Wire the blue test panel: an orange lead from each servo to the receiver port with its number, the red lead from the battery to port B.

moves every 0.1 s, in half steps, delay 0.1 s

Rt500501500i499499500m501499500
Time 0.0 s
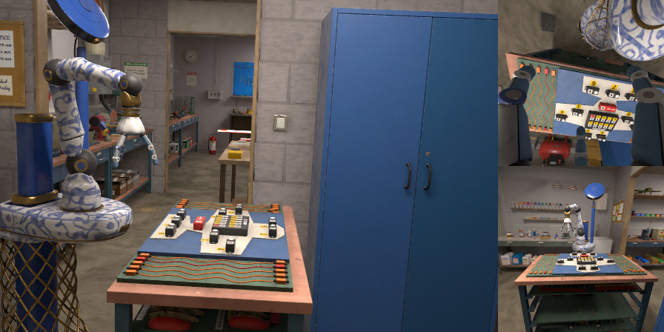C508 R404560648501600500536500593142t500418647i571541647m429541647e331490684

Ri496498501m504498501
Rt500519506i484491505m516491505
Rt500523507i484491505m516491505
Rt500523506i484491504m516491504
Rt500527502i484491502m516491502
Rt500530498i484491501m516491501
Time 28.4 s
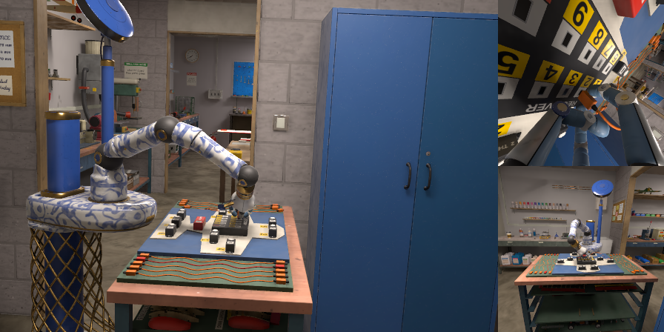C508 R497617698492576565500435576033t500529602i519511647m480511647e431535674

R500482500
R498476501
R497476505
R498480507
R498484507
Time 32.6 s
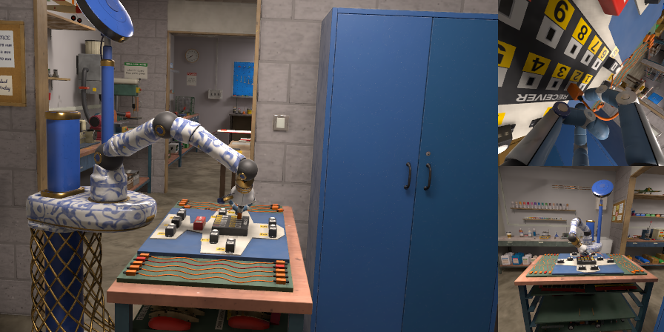C508 R496612700492576565500435576028t500527599i517508641m483509640e429531675

Rt500500501i502502503m500501503
Ri500501503m501500503
Rt500500502m500501503
Rt500501502m499501503
Rt500501502i500500501
hold
R500498500
R500492497
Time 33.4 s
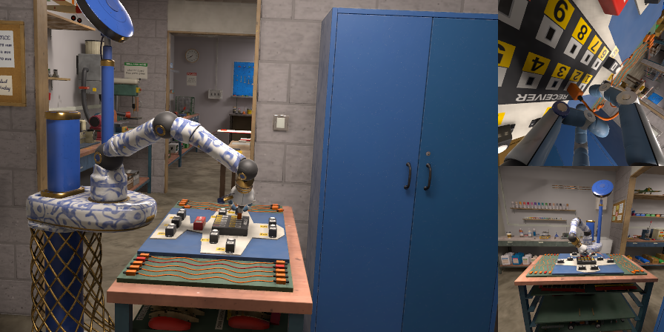C508 R496612700492576565500435576034t500529602i520511646m480511647e429531675

R501484492
R502468477496500498500
R505452462487500497500
R506432444473500496500
R507420432459500494500
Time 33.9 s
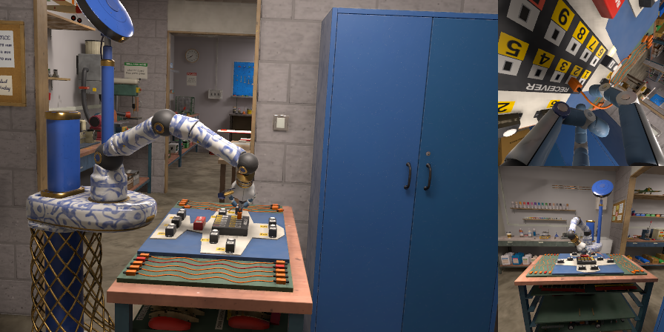C508 R497606695493578562500438578034t500529602i520511646m480511647e428528675

R508414434447500494500
R508418442444498494500
R507436461452498495500
R504460476466500496500
R501480489
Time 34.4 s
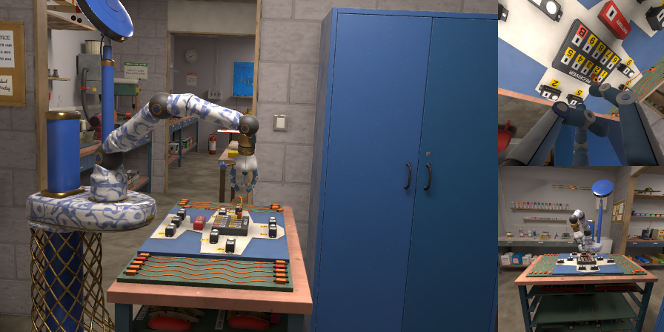C508 R499585678498598522497478597034t500528602i520511646m480511647e423513687

R500492497494500499500
hold
hold
hold
B498506500
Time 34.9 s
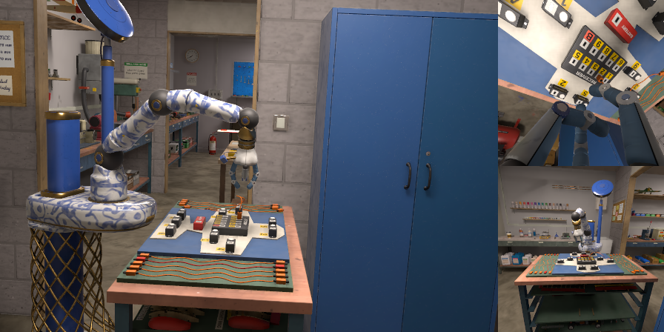C508 R499583677498598517497483598034t500529602i520511646m480511647e423512688

B494514500
B492519500
B493517500
hold
hold
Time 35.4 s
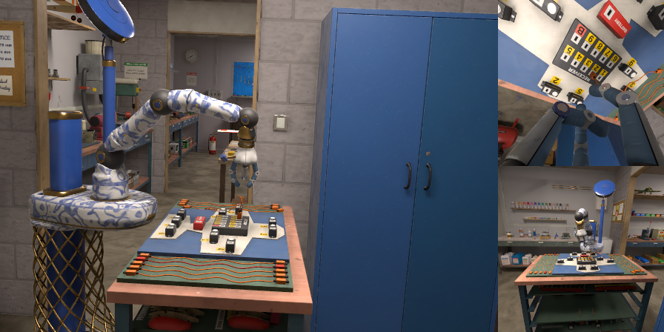C508 R499583685498599517497483598034t500529602i520511646m480511647e422512695

hold
hold
hold
hold
hold
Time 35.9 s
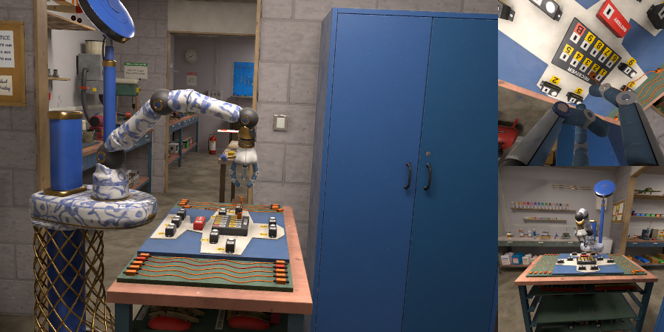C508 R499583684498598517497483598034t500528602i520511646m480511647e422512695

R497500505501506502500
R494500512501512502500
R489502522501520504500
R485502533502530509500
R481502544503544510500
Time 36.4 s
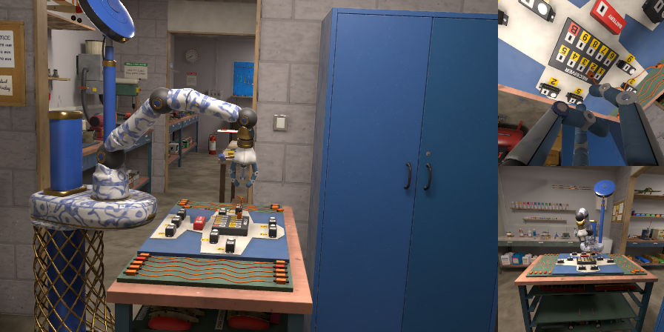C508 R497584688498598518509482598034t500529602i520511646m480511647e421510698

R476504553503554513500
R471504559504560515500
R469506564504562517500
R469506564505564519500
R469508564505564519500
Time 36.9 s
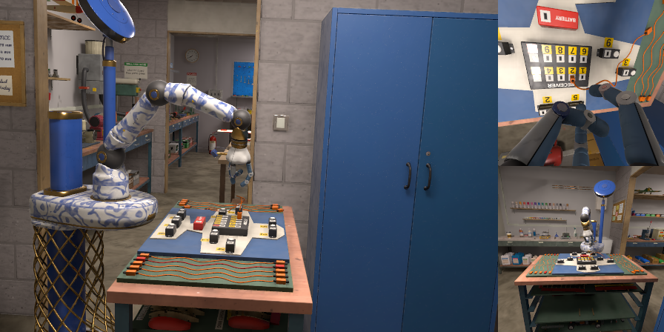C508 R490585703497597523558483580034t500529602i520511646m480511647e415502705

R469508566504564520500
R468510565504564520500
R471512562505564522500
R471516562503564523500
R471520562503564523500
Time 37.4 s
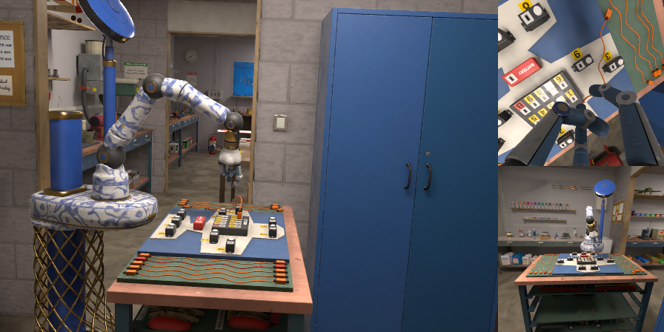C508 R483588718496596529592493538034t500529602i520511646m480511647e412498712

R471522562503562523500
R471524559503562526500
R472526561503562526500
R472526561502562524500
R471526559500562526500
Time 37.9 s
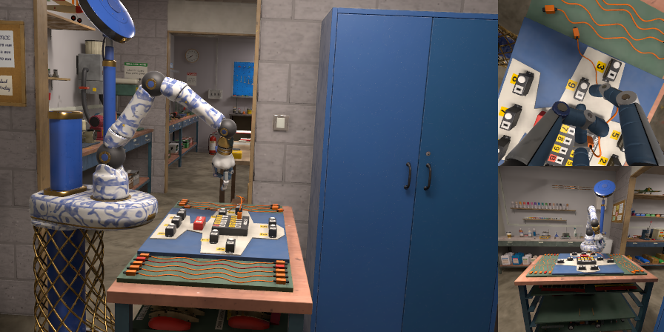C508 R475595737493593535596516475034t500528602i520511646m480511647e409495720

R471526559501562527500
R471526559503562529500
R471526559501560530500
R471528559501560530500
R474530557501556527500
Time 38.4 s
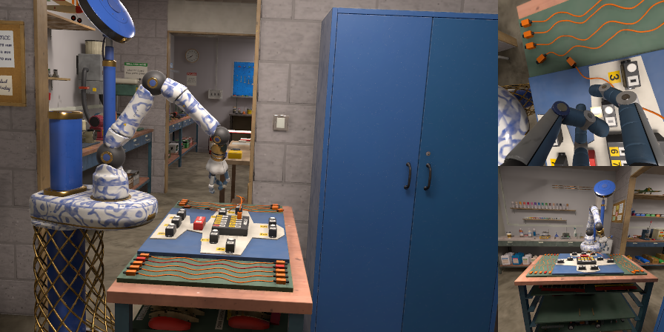C508 R468601752492591540566535433034t500529602i520511646m480511647e409495724

R475532551500550526500
R478536543499540521500
R485538535500532516500
R490536523500522510500
R493532516499512506500
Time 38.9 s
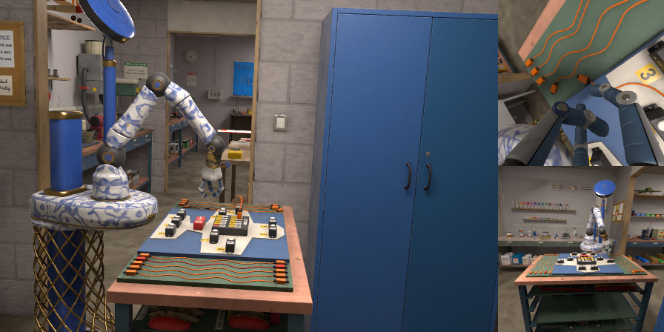C508 R462611765491589545522546414034t500529602i520511646m480511647e413497730

R496524508
R498516504
R500508500
hold
hold
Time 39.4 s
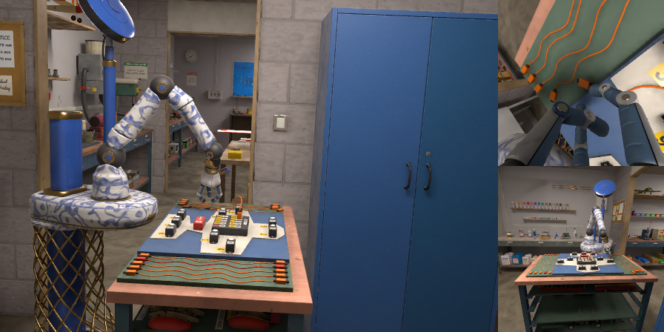C508 R462616767491589545518546413034t500528602i520511646m480511647e415499730

hold
R498500504496500498500
R496500508486498496500
R493502516471494490500
R492502525459492484500
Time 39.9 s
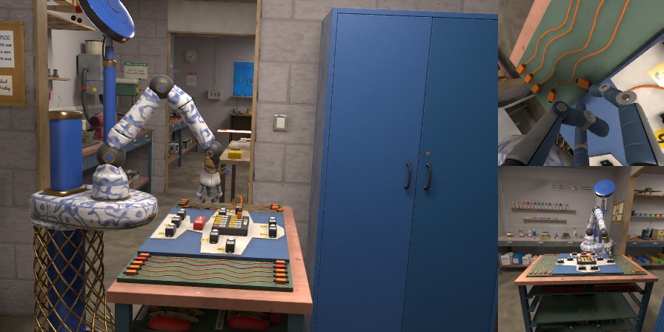C508 R461616768492592539520539410034t500529602i520511646m480511647e414498732

R490504532449492482500
R489504534442490480500
R489506537440488479500
R489506537438488481500
R491506533441490484500
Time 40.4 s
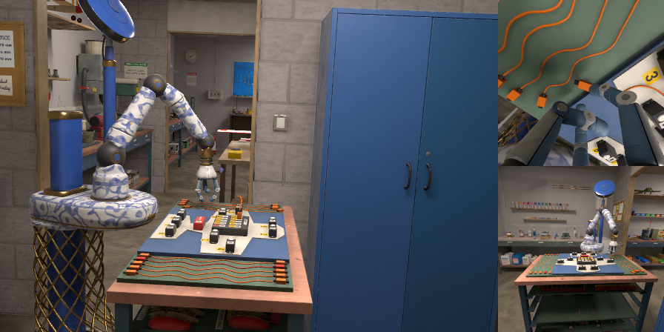C508 R459618775506600493531491405034t500529602i520511646m480511647e403498754

R493504529446492484500
R495502522459494487500
R495502517472496491500
R498502507486498496500
hold
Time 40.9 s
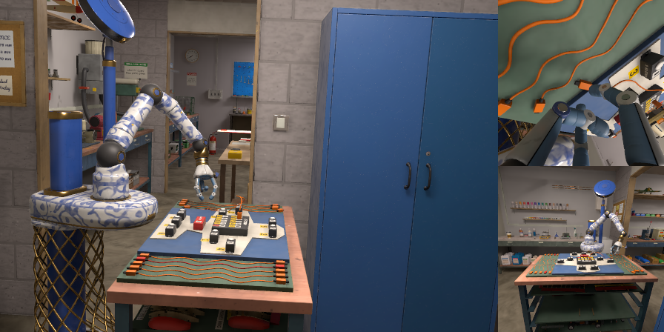C508 R458618781517589458533455417034t500529602i520511646m480511647e395507777

hold
hold
R502512493497498500500
R506526488
R507536484496498498500
R509538482496498498500
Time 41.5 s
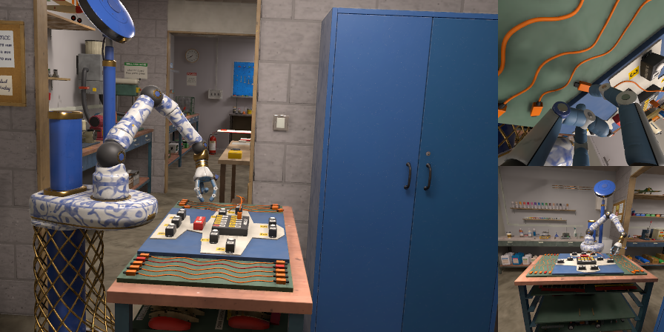C508 R458621780518588456534453419034t500528602i520511646m480511647e396510779

R507530487
R504522492
R502516496500500500500
R502510496
R502504499
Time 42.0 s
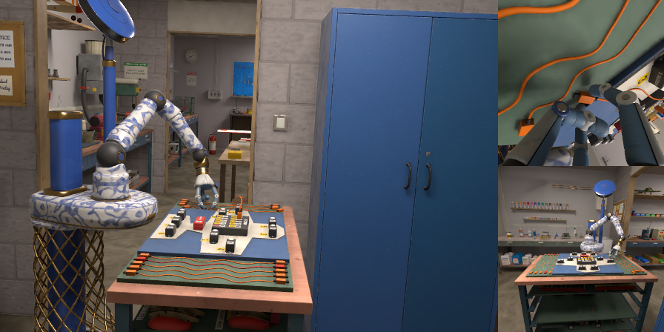C508 R460629777519587455534451420034t500529602i520511646m480511647e398514782

hold
R500500500
hold
Ri493496501m507496501
hold
Ri493496500m508496500
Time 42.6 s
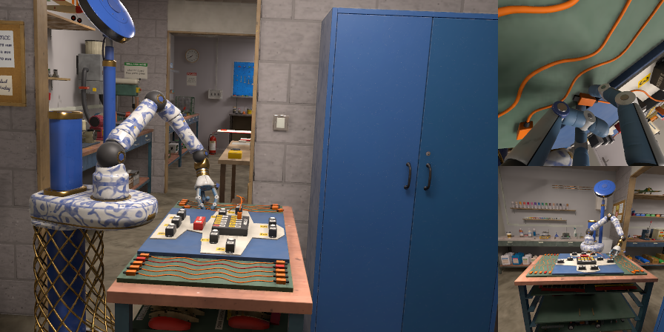C508 R460629776519587455534451420030t500529602i518510647m482510647e398515783

Ri491495498m510494497
Ri490495497m511494496
Ri489495497
Rm510497496
hold
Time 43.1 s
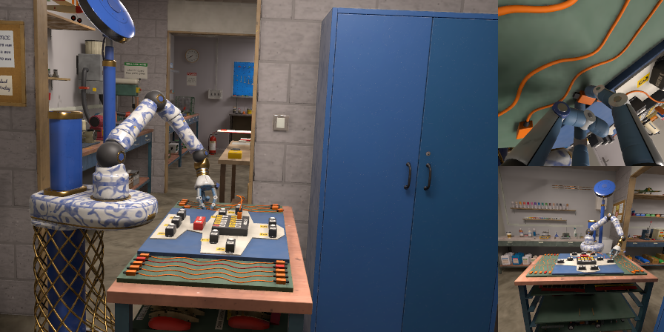C508 R460629776519587455534451420024t500529602i514507649m486506648e398514782

hold
hold
Ri493497498m509497497
Ri485493492m515494492
hold
